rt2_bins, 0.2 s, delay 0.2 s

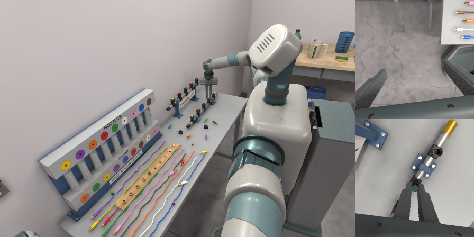R 485 -736 74, 0 0 -100, -97 -26 0, 14. L 397 601 261, 0 0 -100, 0 -100 0, 128. Base. Camera 75 613 876, 38 -73 -57, -91 -40 -9

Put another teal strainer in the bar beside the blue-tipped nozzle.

0 128 128 128 128 128 128 199 128 128 128 128 128 128 0 128 128 128
